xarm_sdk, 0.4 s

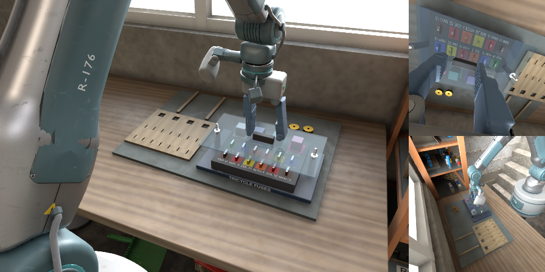R 569 -68 109, 0 0 -100, 0 100 0, 58. Base. Camera -29 -254 559, 71 37 -60, 44 -90 -4
arm.set_servo_cartesian([569.2, -67.5, 109.1, -179.9, -0.2, -179.8])
arm.set_gripper_position(548)
base.move(0.0, 0.0, 0.0)

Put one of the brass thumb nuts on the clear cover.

arm.set_servo_cartesian([631.4, -92.8, 128.6, -181.3, 0.0, -159.2])
arm.set_gripper_position(327)
base.move(0.1, -0.1, 0.0)
